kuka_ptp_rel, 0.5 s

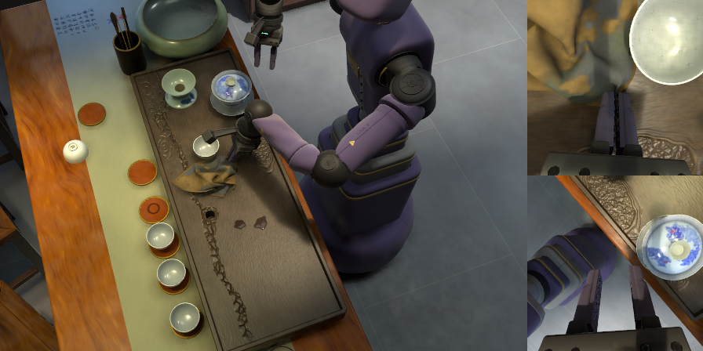R joints 103 63 -72 136 101 -79 20, 307 -100 176, 20 37 -91, 82 -57 -5, 26. L joints 83 25 -88 97 54 -78 67, 439 29 16, 37 -5 -93, -14 -99 0, 2. Torso joints 241. Camera 629 777 1287, -17 -46 -87, -94 34 0

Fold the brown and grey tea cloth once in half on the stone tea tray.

R: PTP_REL {A1 -0.95, A2 -1.19, A3 -0.51, A4 0.75, A5 -1.83, A6 1.44, A7 1.20}
L: PTP_REL {A1 5.46, A2 10.03, A3 5.69, A4 10.29, A5 8.37, A6 -5.63, A7 -3.53}
L: GRIP(0.4)
